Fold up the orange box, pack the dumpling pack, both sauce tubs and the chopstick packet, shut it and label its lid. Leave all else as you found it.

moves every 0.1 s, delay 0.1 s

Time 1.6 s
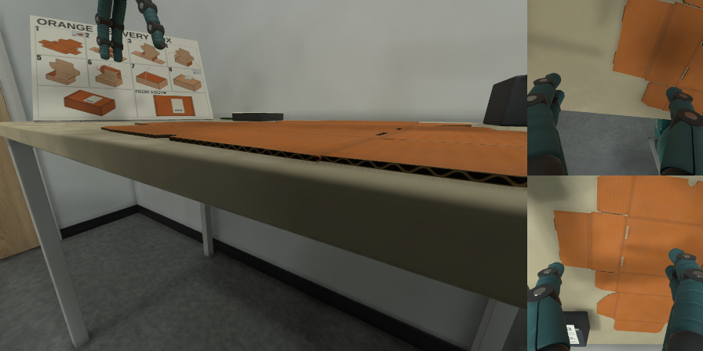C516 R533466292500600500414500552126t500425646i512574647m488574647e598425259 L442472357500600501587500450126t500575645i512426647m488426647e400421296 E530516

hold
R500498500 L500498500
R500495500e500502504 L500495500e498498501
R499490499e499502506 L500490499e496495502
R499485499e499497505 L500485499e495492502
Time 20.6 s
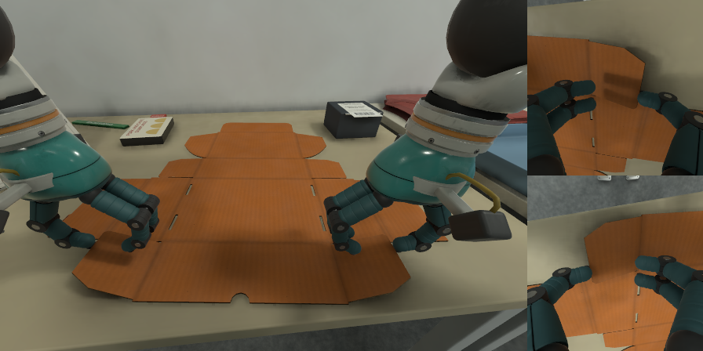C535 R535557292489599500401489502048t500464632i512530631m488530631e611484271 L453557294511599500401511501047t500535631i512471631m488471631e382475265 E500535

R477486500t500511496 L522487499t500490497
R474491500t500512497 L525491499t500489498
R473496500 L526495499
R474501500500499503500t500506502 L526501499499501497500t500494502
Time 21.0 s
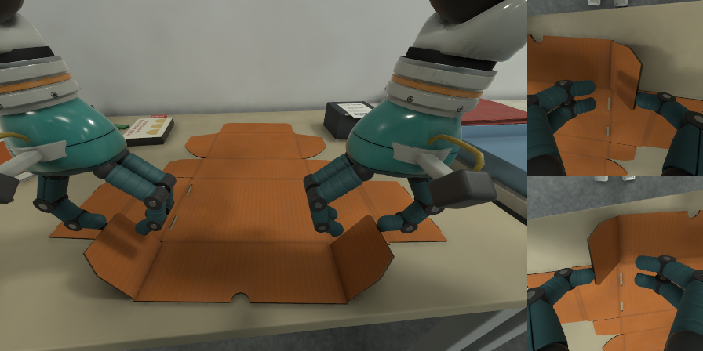C535 R528550292489599500401489502042t500470626i512530631m488530631e606482276 L461550294511599501401511501042t500530626i512471631m488471631e386472270 E500535

R476505500500500505500t500501504 L524505499499500495500t500499503
R479508500500500510500t500497506 L522509499499500490500t500503506
R481512500500500515500t500493507e507514492 L519513499499500485500t500507507
R483512500500500519500t500494504 L517512500500500481500t500507505
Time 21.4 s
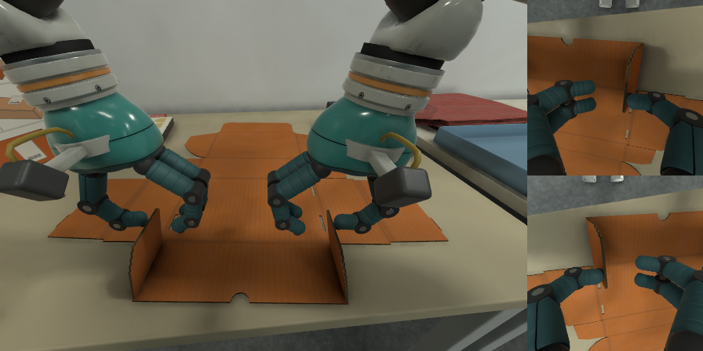C535 R517551292482598500402482501036t500477627i512530631m488530631e600486278 L471550293518598499402518501035t500523627i512471631m488471631e391476274 E500535

R486514499500500521500t500494503 L514513500500500479500t500506502
R492515500501500519500t500495502 L509514500500500481500t500505501
R496515501501500516500t500496501 L505515500500499484500t500504500
R499515500500500512500t500497500 L501515500500499488500
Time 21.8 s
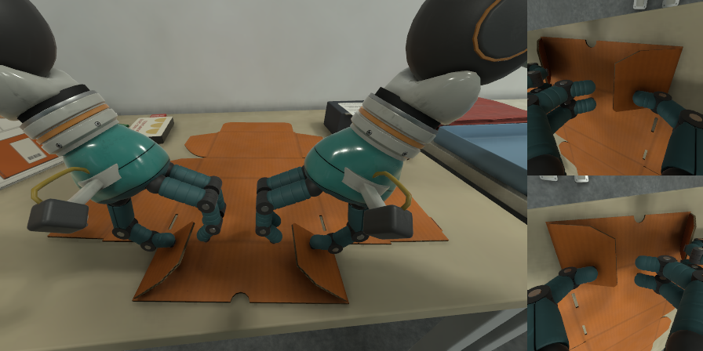C535 R511556292455589501411455501042t500471631i512530631m488530631e607493271 L478556293545589499411545502042t500530631i512471631m488471631e385484267 E500535

R501513500500500508500 L499513500500500492500
R501508500t500498499 L499508500500500496500t500502500
hold
hold
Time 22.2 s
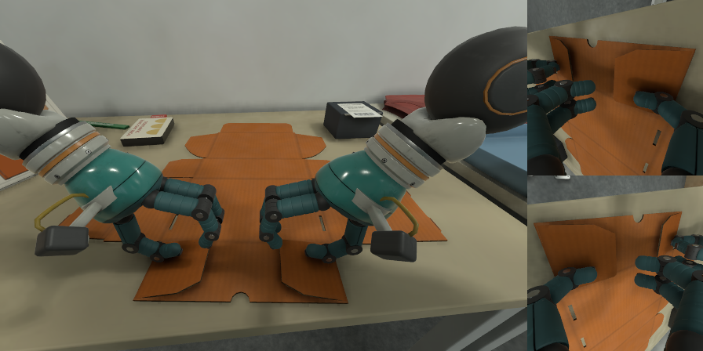C535 R511559292445583502417445501042t500471629i512530631m488530631e611497266 L478559294555583500417555501042t500530630i512471631m488471631e382488263 E500535

R499505500t500495501 L500504500t500504501
R501492500499500500500 L499492500500501500500
R503477500499500499500t500494502 L497477500500501501500t500505501e496481501
R507463501500500496500 L493463500500500504500
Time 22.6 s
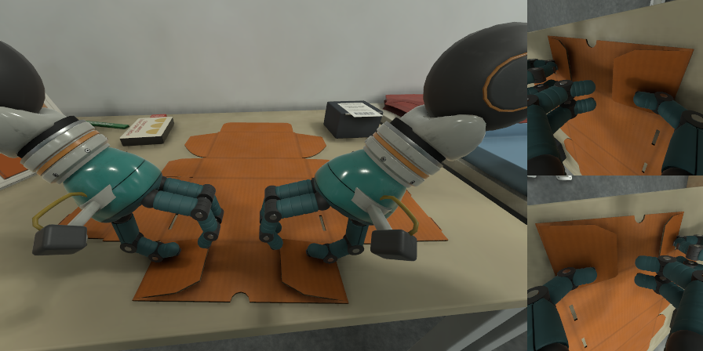C535 R511558292446584501416446501043t500469629i512530631m488530631e611496267 L478558293554584499416554501043t500531630i512471631m488471631e382486263 E500535

R512461500500500493500t500500501 L488460499500500508500t500501500
R515466499500500491500t500503500 L485467499500500510500t500498500
R515472499500500490500 L485473500500500510500t500497500
R509484500 L491484500
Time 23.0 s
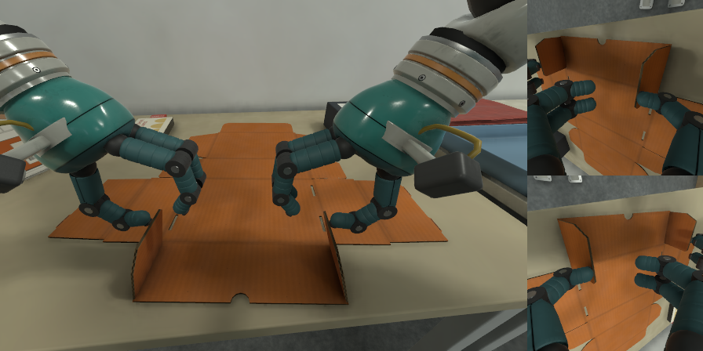C535 R516543292454589501411454501046t500467630i512530631m488530631e613485269 L473543293545589500411545501046t500533630i512471631m488471631e380474263 E500535

R503495500499499498500t500501499 L497495500
hold
R500501500500500500500
R500501500
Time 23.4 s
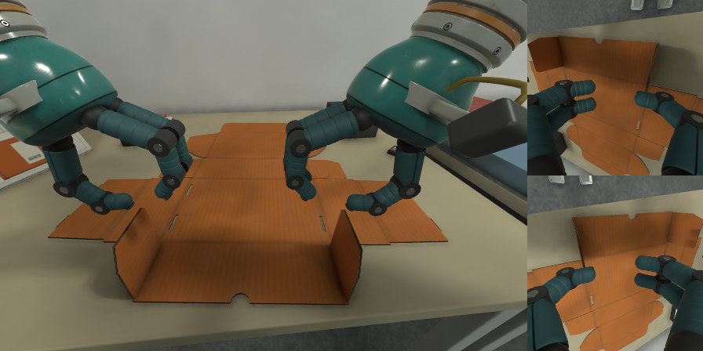C535 R518539292459591500409459501043t500469630i512530631m488530631e613481270 L471539293541591500409541501043t500531630i512471631m488471631e380471263 E500535

hold
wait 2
L501501500
hold
L500501500
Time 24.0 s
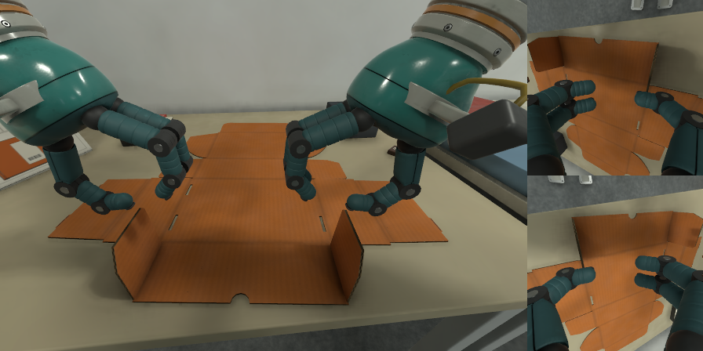C535 R518539292459591501409459501043t500469629i512530631m488530631e613482270 L471539293541591500409541501043t500531630i512471631m488471631e380471263 E500535

hold
hold
R506500514500500496500 L494501514500500504500
R514501531500500492500 L487501531500500508500
R520504546500500489500 L481503546500500511500
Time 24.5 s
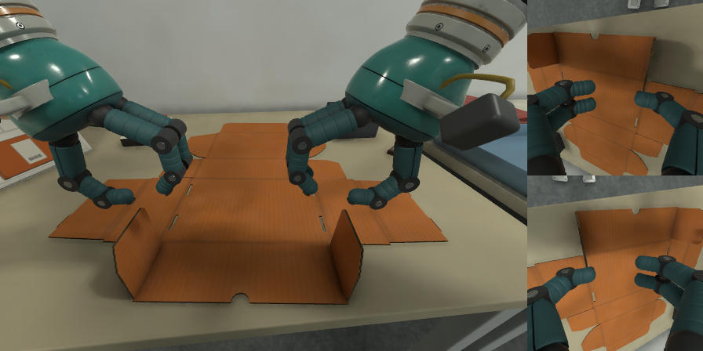C535 R520539296463593501407463501043t500469629i512530631m488530631e612481271 L469539298537593500407537501043t500531630i512471631m488471631e380471264 E500535

R525507554500500488500 L477507555500500513500
R526511557500500489500 L476511558500500511500e523501522
R527515557500500490500 L476516558501500509500e524504521
R525519555500500492500 L476519556501500508500
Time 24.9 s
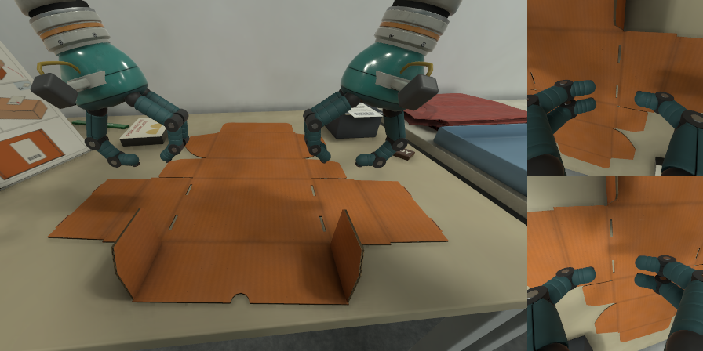C535 R531543319478598500402478501043t500469629i512530631m488530631e606478276 L459543321522598499402522501043t500531630i512471631m488471631e389471272 E500535

R523520552500500493500e475503513 L477521553501500507500
R518524542501500495500 L483524543501500505500
R512527531501500496500 L489527532501500503500
R506530519 L495530520501500502500
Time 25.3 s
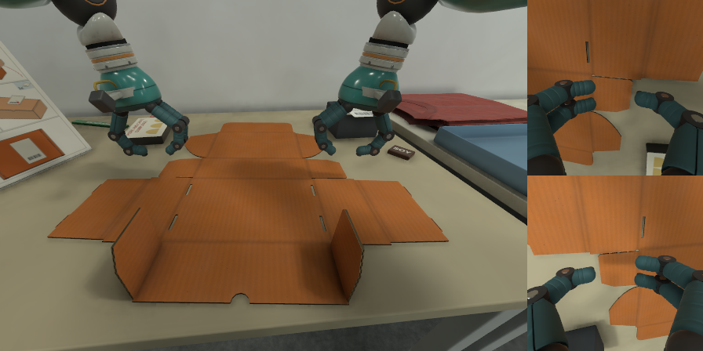C535 R541552339487599499401487501043t500469629i512530631m488530631e595480282 L450552341514599499401514502043t500531630i512471631m488471631e400476280 E500535

R501529511 L499530511
R499525506 L500525506
R499520503 L501519504
R500513502 L501513502
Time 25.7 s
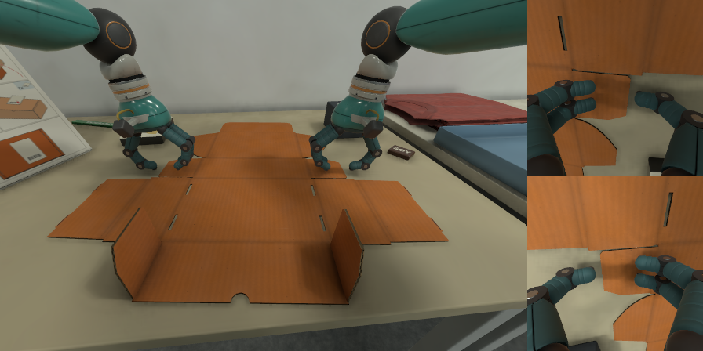C535 R541563344488599499401488501043t500469629i512530631m488530631e588487284 L449564346512599499401512502043t500531630i512471631m488471631e408483283 E500535

R500508500 L500508501
R500504500
Rt500500501 L501505500t500501501
hold
Lt500502502
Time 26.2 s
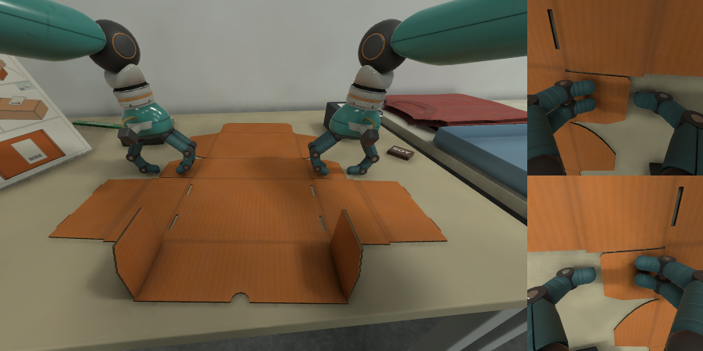C535 R542566344488599500401488501043t500470628i512530631m488530631e586489284 L449566347511599500401511501042t500529628i512471631m488471631e410486283 E500535

Rt500499502
R498503500 L503503500t500502503
R496502500t500499503 L504503500
R494502500t500499503 L506503500t500502504
R492502500 L508503500
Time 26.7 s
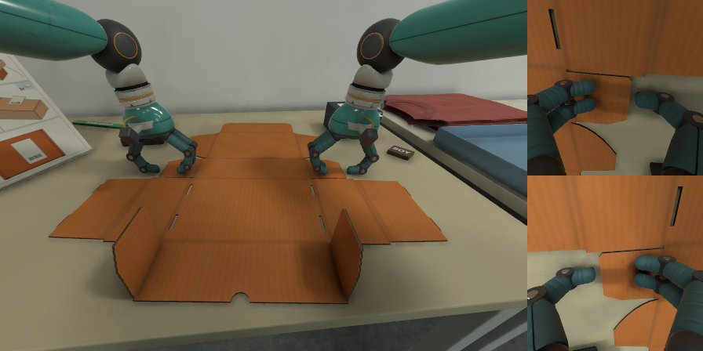C535 R541566345489599500401489501043t500469629i512530631m488530631e586489284 L449566347511599500401511501043t500531628i512471631m488471631e410485284 E500535

R491503500 L509503499
R492502500 L509503499
R494500500 L507501499
R495497500 L505498499t500498502
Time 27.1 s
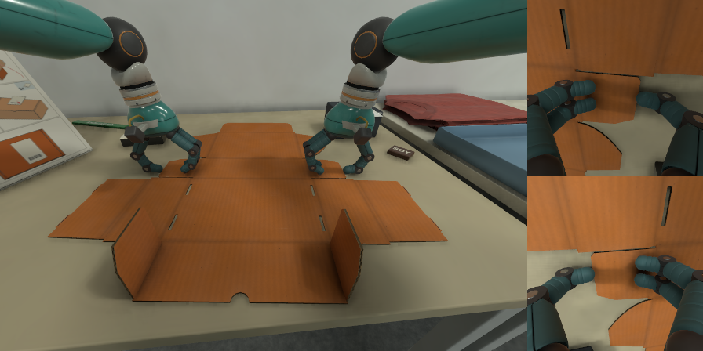C535 R539565345489599500401489501045t500468630i512530631m488530631e584489285 L452565347511599500401511501046t500533630i512471631m488471631e411485284 E500535

R495493500t500502501 L505495499
R495489500t500504500 L505491499t500495500
R493484500t500505499 L507485499t500494499e499489501
R491481499t500506498 L510482499t500493498
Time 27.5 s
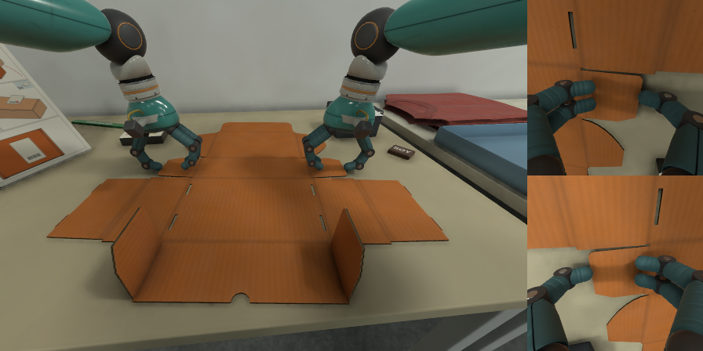C535 R538562344489599500401489501047t500465632i512530631m488530631e585488285 L452562346511599500401511501048t500535633i512471631m488471631e410484284 E500535

R486481499t500507497 L514481500t500492497
R482482499t500508496e494489505 L518483499t500491496
R478484499t500510496e491490506 L522484499t500489495
R475487499t500512496e488493505 L525487499t500487495
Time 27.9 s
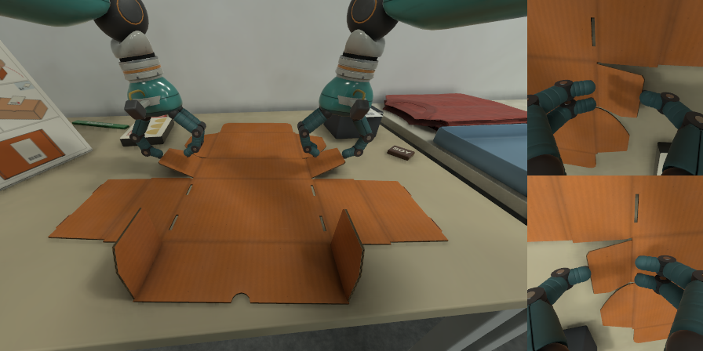C535 R534554345489599500401489501049t500464631i512530631m488530631e584483286 L456554347511599500401511501050t500537632i512471631m488471631e411479285 E500535

R473492499t500512497 L529491499t500487496
R472497499t500510498 L530497498t500488498
R474503499499500503500t500506501 L527504498499500497500
R475506499500500505500t500501503 L524506499499500495500t500499504
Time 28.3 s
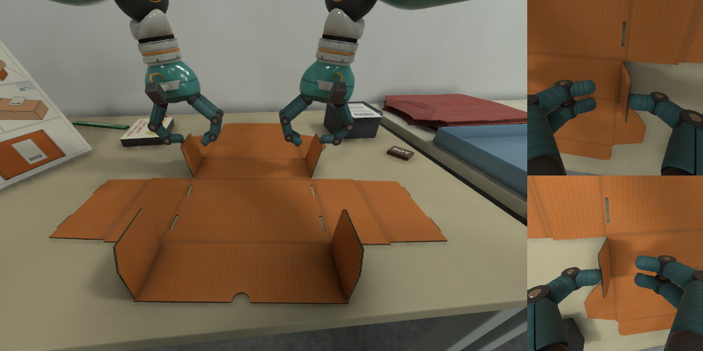C535 R524549345488599500401488501035t500477624i512530631m488530631e579480288 L466549346512599500401512501034t500522623i512471631m488471631e415477287 E500535

R477509499500500510500t500496505 L522509499499500491500t500504506
R480511499500500515500t500493506 L520510500500500485500t500507505
R483510500500500519500t500494504 L517510500500500480500t500507504
R487514500500500521500t500494503 L513513499500500479500t500507503
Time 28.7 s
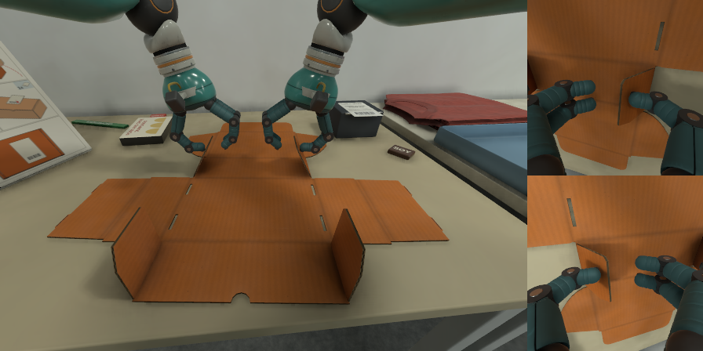C535 R515552345472596500404472501038t500474629i512530631m488530631e577485288 L476552346528596499404528501038t500525629i512471631m488471631e417481287 E500535

R492517500500500519500t500495502 L508516499500500481500t500505502
R496516500500501515500t500496501 L504516501500500485500t500504501e494519492
R498515500500500511500 L501515501500499489500t500503500e497515494
R500514500500500508500t500498500 L499513500500499492500e499513494
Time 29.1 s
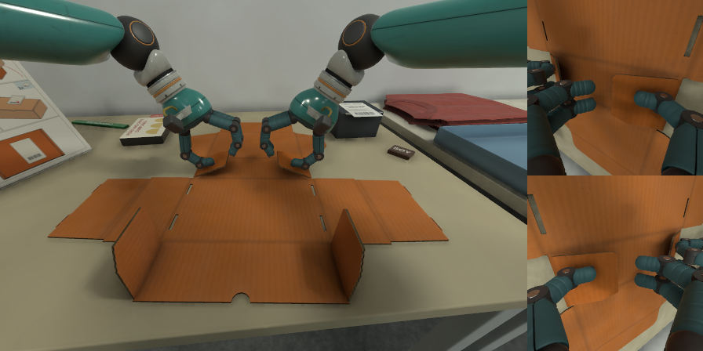C535 R511558345449586501414449501043t500469631i512530631m488530631e581495284 L480558346551586499414551501043t500530631i512471631m488471631e414491283 E500535

R500508500500500505500 L499509499
Rt500498500
hold
R499507499 L500506499499501499500t500504501
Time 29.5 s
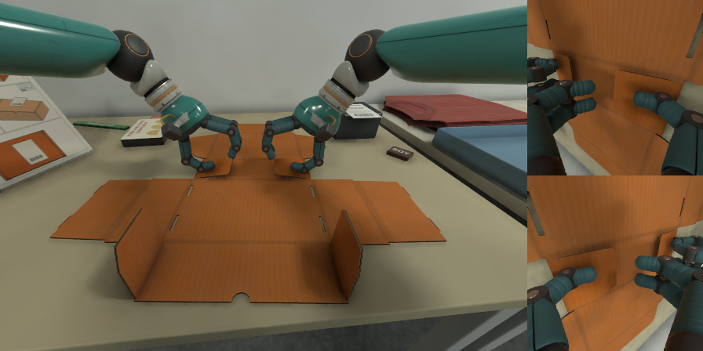C535 R511559345445583501417445501042t500471629i512530631m488530631e581498283 L479560347555584500416555501042t500529629i512471631m488471631e413494282 E500535

R500494499499499500500t500496501 L499494499499501500500
R503479500499500498500 L497479499499501501500t500505501
R508463501500500496500t500497501e513475505 L492463500500500504500
R512458499501500493500t500500501 L488458500500500507500t500501500
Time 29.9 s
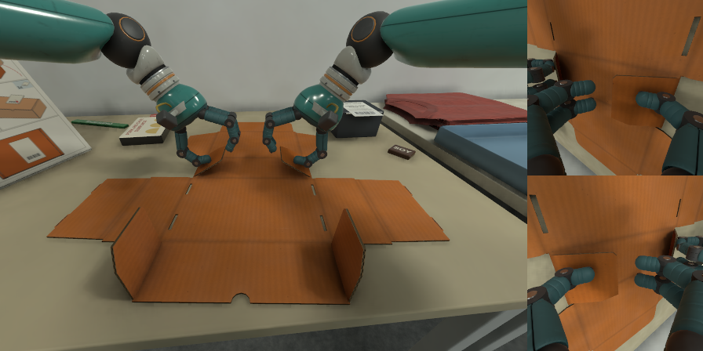C535 R512553345447585500415447502045t500467630i512530631m488530631e583495283 L478553346553585499415553501045t500533630i512471631m488471631e411491282 E500535

R515465498500500491500t500502500 L486465499500500510500t500498500
R515473500499500491500 L486474500500500510500t500497500
R510486501499500494500t500502499 L491486500
R503496500 L497496500
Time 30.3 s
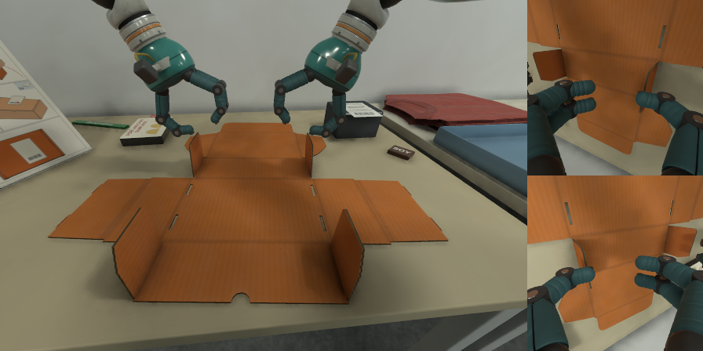C535 R519539345458591501409458501044t500469630i512530631m488530631e587484285 L472539346541591500409541501044t500532630i512471631m488471631e408480283 E500535

R500501500500500499500
L500500500
hold
hold
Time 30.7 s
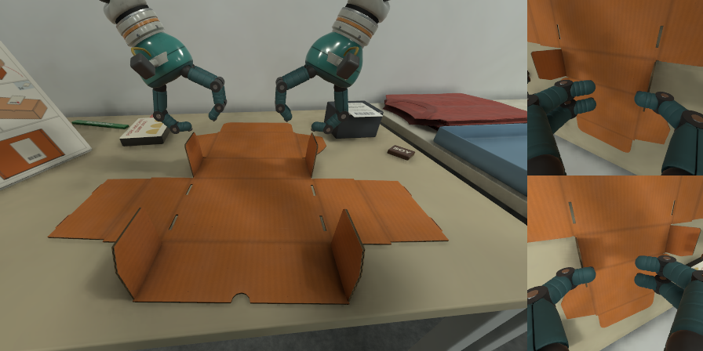C535 R519539345460591501409460501043t500469630i512530631m488530631e587482285 L472539346541591500409541501043t500531630i512471631m488471631e407479283 E500535

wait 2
R500502499
hold
R500501500
hold
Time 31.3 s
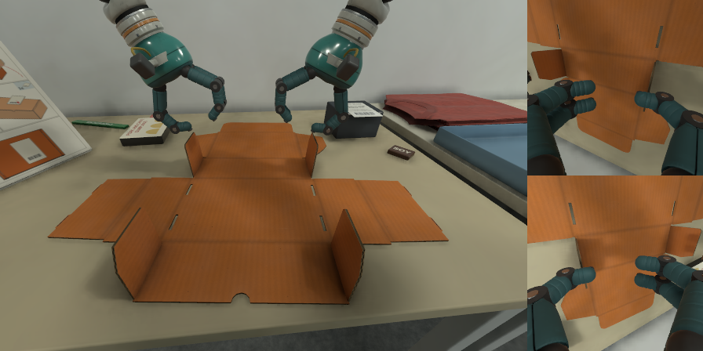C535 R519539344460591501409460501043t500469630i512530631m488530631e587483285 L472539346541591500409541501043t500531630i512471631m488471631e407479283 E500535

hold
R513500493500500497500 L487501493500500503500
R528500486500500494500 L472501485500500507500e478490490
R543502479500500492500 L458503478500500509500e469486484
R551506474500500490500 L450505474500500510500
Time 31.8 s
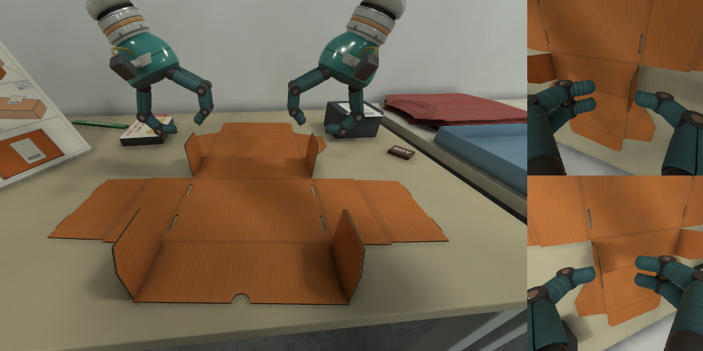C535 R527539340465594501406465501043t500469629i512530631m488530631e592482283 L464539342535594500406535501043t500531630i512471631m488471631e403477281 E500535

R553512471499500490500 L446512471499500510500
R552517471499499490500e535493478 L447517472499501510500
R550522473499499491500 L450522473500501509500
R547525475500500492500 L454524475500500508500
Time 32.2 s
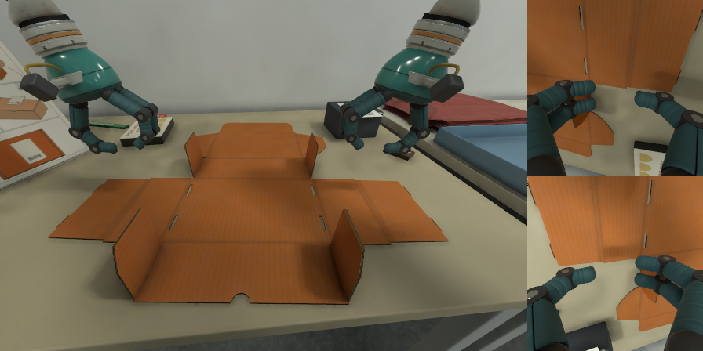C535 R550545328479598500402479501043t500469629i512530631m488530631e609479274 L440545330521598500402521502043t500531630i512471631m488471631e388473271 E500535

R536527479500500494500 L463527480500500507500
R526528484499500495500 L474528485500500505500
R515528490 L485529490e496506494
R507527495 L492527495
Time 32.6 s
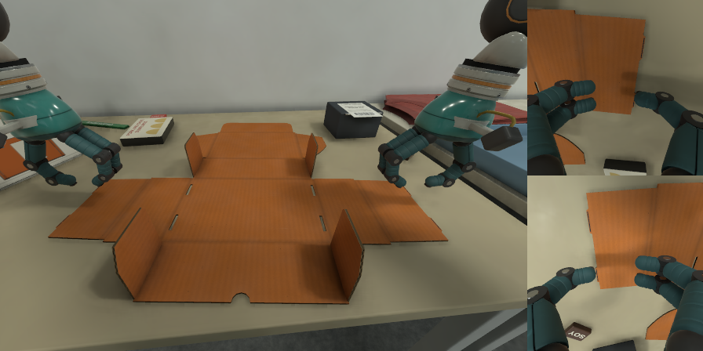C535 R565557319488599500401488501043t500469629i512530631m488530631e618480265 L426557321512599500401512501043t500531630i512471631m488471631e379475263 E500535

R503524497 L497523498
R501519498 L499519498
R501512499 L500512499
R500507500 L500507499
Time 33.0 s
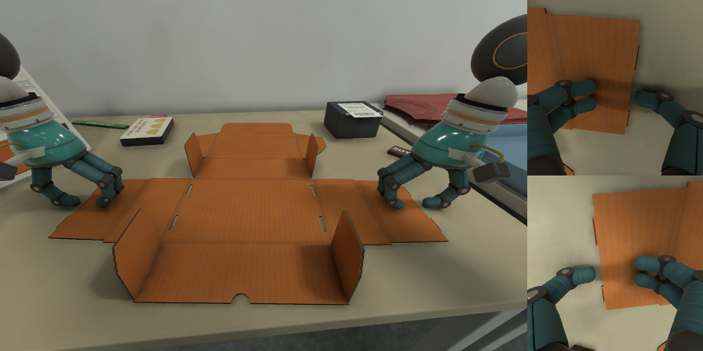C535 R566566318488599500401488501043t500470629i512530631m488530631e618485264 L424566320512599500401512502043t500530629i512471631m488471631e380478262 E500535

L501506499
Rt500499502
hold
Rt500498503
R498504500500500501500 Lt500502503
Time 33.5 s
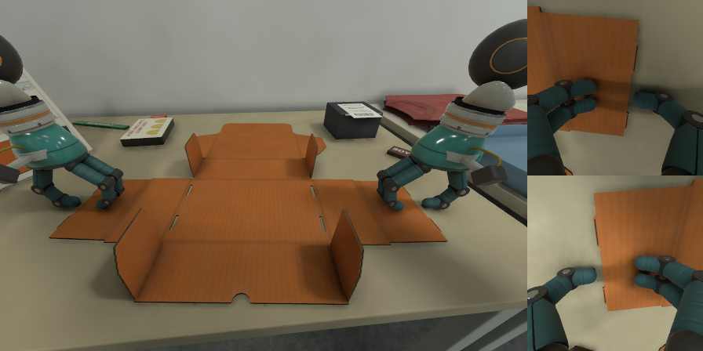C535 R566566318489599500401489501042t500471627i512530631m488530631e618485265 L424566321511599500401511502042t500529628i512471631m488471631e380479263 E500535

R497504500t500498504 L503504499
R495504500t500497504 L504504499t500502504
R493504500 L506504499t500502504
R491504500t500498504 L508504499t500502504
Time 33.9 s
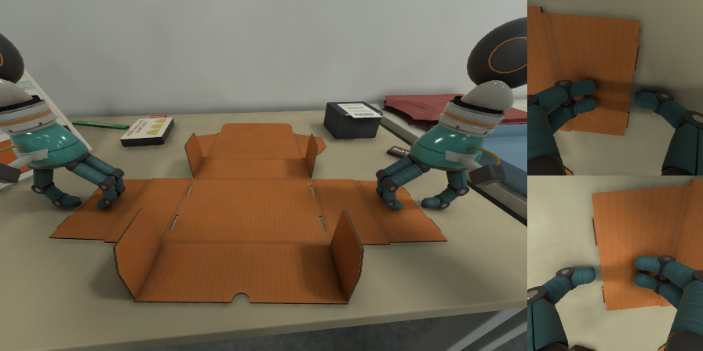C535 R566566318489599500401489502044t500469628i512530631m488530631e618485265 L424566321511599501401511501043t500531628i512471631m488471631e380479263 E500535

R490504500 L510504499
R491504500t500501504 L510504499t500500503
R493502499 L508502499
R495500499t500503503 L505499500t500499502
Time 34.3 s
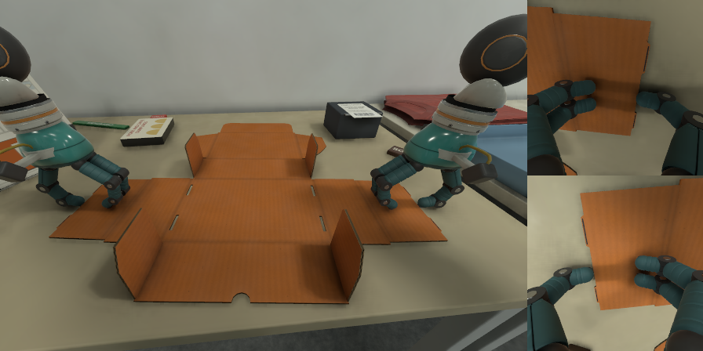C535 R563565319490599500401490502046t500467630i512530631m488530631e616485266 L427566321511599501401511501045t500533630i512471631m488471631e381479264 E500535

R496497499 L504496500t500498502
R496495499t500504501 L504494500t500496501
R495491500t500505499 L504490500t500495500
R494487500t500506498 L505487500t500494498
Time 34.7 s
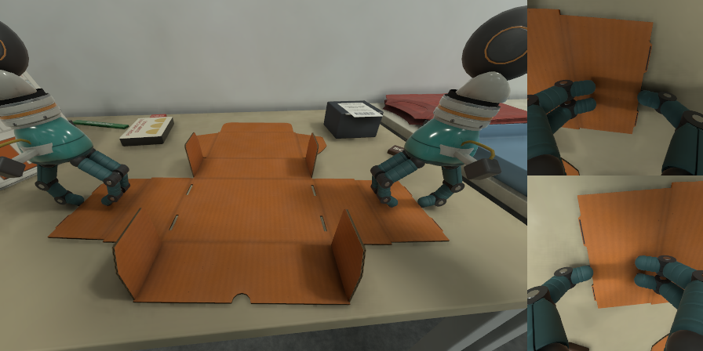C535 R563564318489599500401489501047t500465634i512530631m488530631e617485265 L427564320511599500401511501047t500535633i512471631m488471631e381478263 E500535

R492485500t500507497 L508485500t500493497
R489485500t500508496 L511484500t500492496
R486484500t500510495e497491506 L514484500t500491495
R483483500t500511494 L517484500t500489495
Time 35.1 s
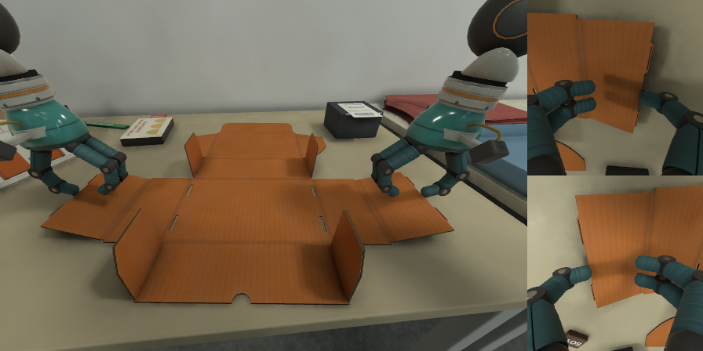C535 R561557318489599500401489502049t500464633i512530631m488530631e617482266 L429557320511599500401511501049t500536632i512471631m488471631e380476263 E500535

R480485500t500512494 L520485499t500488495
R477487500t500513494 L523487499t500486495
R474490499t500514496 L526491499
R473494499 L527494499t500487497
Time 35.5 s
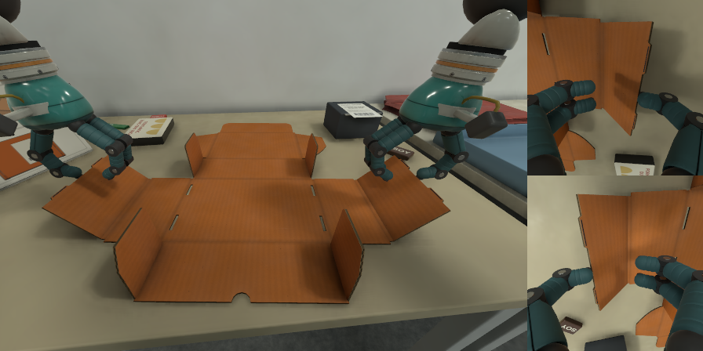C535 R555550319489599501401489502045t500468627i512530631m488530631e615479269 L435550321511599501401511501045t500532627i512471631m488471631e381473265 E500535

R476498499t500509501 L524498499t500491500e509499510
R480500499t500503504 L520500499t500497504
R486501499t500499506 L514501499t500501506
Rt500495507 Lt500505507
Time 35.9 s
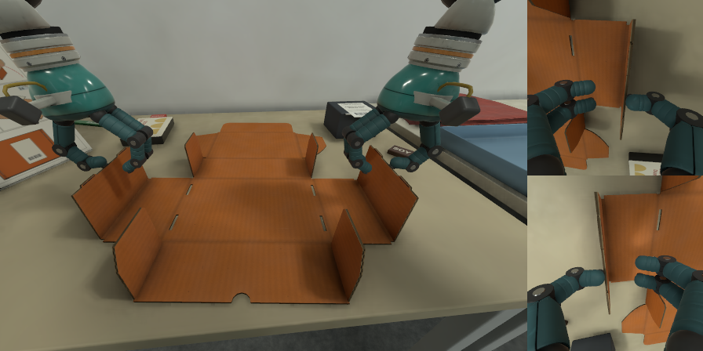C535 R547547319488599500401488501032t500480623i512530631m488530631e611478273 L444547320512599500401512501032t500520623i512471631m488471631e385472269 E500535

R506506499t500492507 L494505499t500508507
R518510499t500490507 L483509500t500510507
R525515499t500488508 L476514500t500512508
R525520499t500487508 L476519500t500513508
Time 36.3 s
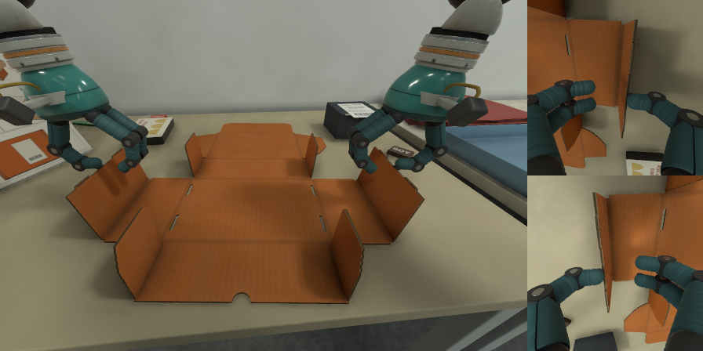C535 R551548319488599501401488501035t500478625i512530631m488530631e612478272 L439548321512599501401512501035t500523625i512471631m488471631e384472268 E500535

R521524499t500488508 L478524500t500512508
R517526499t500492506 L482526500t500507507
R513520499t500500503 L487521500t500500503
R511514500t500503501 L490513500t500496501
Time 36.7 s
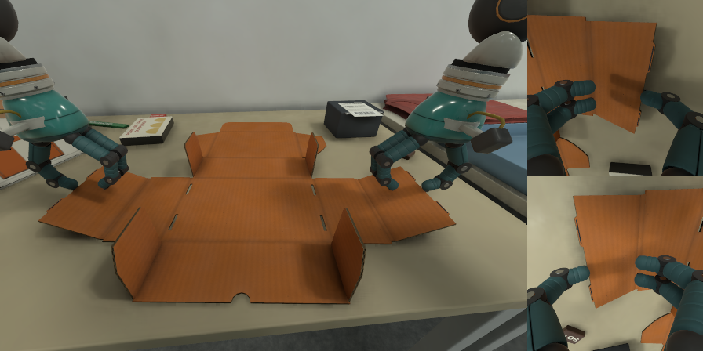C535 R560556318488599499401488501051t500462633i512530631m488530631e617480267 L430556320512599500401512501050t500538634i512471631m488471631e380474264 E500535

R507507500t500505498 L494507499t500496499
Rt500506496 L497503500t500495497
Lt500496496
hold
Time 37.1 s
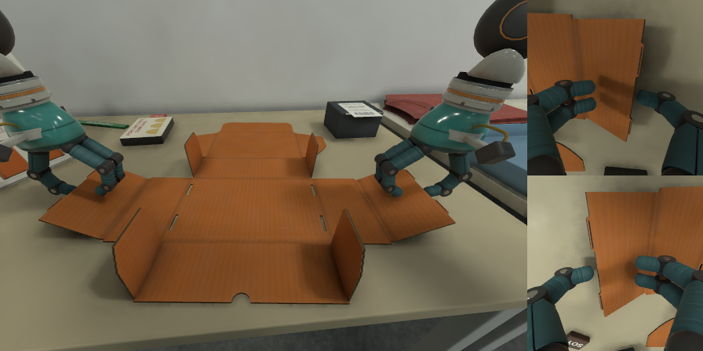C535 R563559318488599500401488501045t500468631i512530631m488530631e618482265 L427559320512599500401512502045t500533632i512471631m488471631e379476263 E500535

R501503500t500501499 L501499499t500498498i500504500m500504500
R505510499 L501490499t500498499i500505500m500505500
R509516499 L503478500t500494500i500505500m500505500
R507513499 L512471500t500494500i500505500m500505500
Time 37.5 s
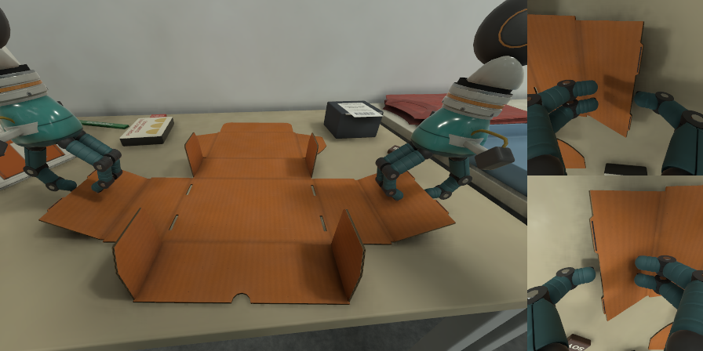C535 R564561318488599500401488501043t500469630i512530631m488530631e618483265 L427555320512599500401512501039t500530630i512474631m488474631e379475262 E500535

L524469499i500505500m500505500e506486508
L539476499499500500500t500497500i500505500m500505500e514491517
R500501500i500499500 L551486499t500498500i500505500m500505500e522499524
L557499498498500500500t500497500i500505500m500505500e530508528
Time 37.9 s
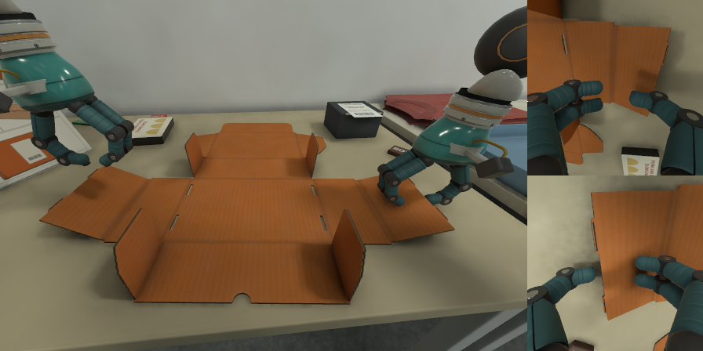C535 R565563318488599500401488501043t500469630i512530631m488530631e619484264 L440544320512599500401512501028t500525630i512479631m488479631e382469266 E500535

L558506499497500500500t500496500i500505500m500505500e535512529
L556515499496500500500t500496500i500505500m500505500e539515528
L553520499497501500500t500496500i500505500m500505500
L550520500t500496500i500505500m500505500
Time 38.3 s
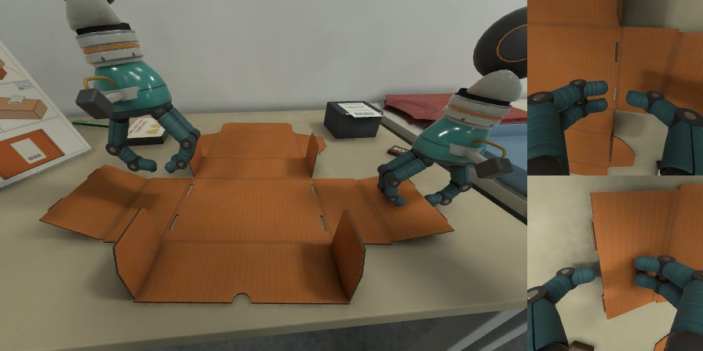C535 R565563318488599500401488501043t500469630i512529631m488530631e618484264 L465547319512599495401512501019t500521630i512485631m488485631e396474278 E500535

L548521499499500500500t500495499i500505500m500505500
L544520499t500495499i500505500m500505500
L537520500t500495500i500505500m500505500
L526521500t500496500i500505500m500505500
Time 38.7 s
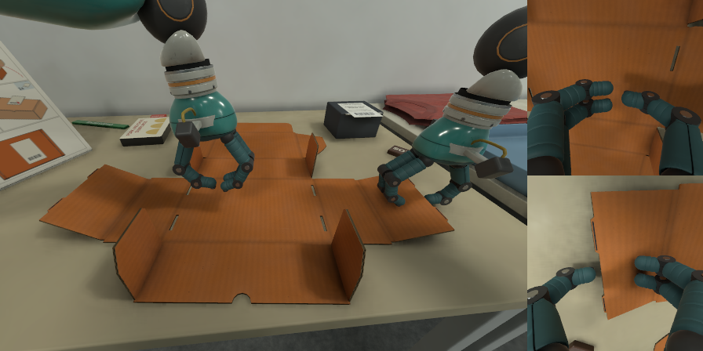C535 R565563318488599500401488501043t500469630i512529631m488530631e618484264 L485556319512599494401512501008t500515629i512490631m488490631e413482285 E500535

L516522499t500496500i500505500m500505500
L507521499t500495500
L502519500t500495500
L500515501t500495500
